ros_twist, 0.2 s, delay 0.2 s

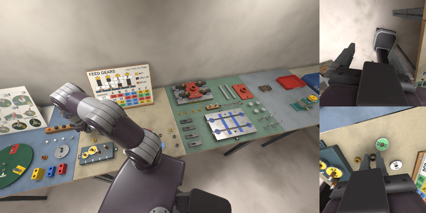R 521 -270 56, 1 -1 -100, 47 -88 1, 20. L 356 284 237, 0 0 -100, 0 -100 0, 94. Base. Head -72 54. Camera -35 -69 826, 17 -55 -81, -95 -30 0

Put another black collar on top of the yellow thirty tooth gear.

right_twist: {linear: {x: -0.096, y: 0.195, z: 0.071}, angular: {x: 0.01, y: -0.02, z: -0.05}}
right_gripper: {position: 0.000}
left_twist: {linear: {x: 0.000, y: 0.000, z: 0.000}, angular: {x: 0.00, y: 0.00, z: 0.00}}
left_gripper: {position: 0.094}
cmd_vel: {linear: {x: 0.000, y: 0.000}, angular: {z: 0.00}}
head: {pan: 0.00, tilt: 0.00}
